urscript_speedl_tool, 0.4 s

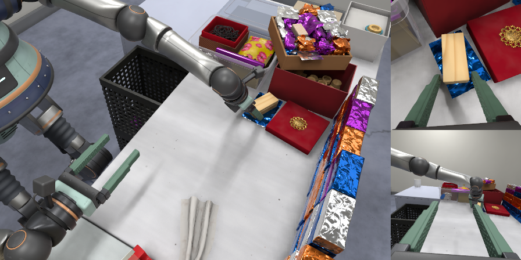R -138 502 342, 49 0 87, 87 0 -49, 66. L 201 681 617, 49 81 33, 57 -2 -82, 58. Camera 1440, 3 79 62, 100 -4 0

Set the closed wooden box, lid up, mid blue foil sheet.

speedl(in_tool([0.000, 0.000, 0.000, 0.00, 0.00, 0.00]), a=5) # right
rq_move(45) # right
speedl(in_tool([0.032, 0.002, -0.141, 0.00, 0.00, 0.00]), a=5) # left
rq_move(72) # left
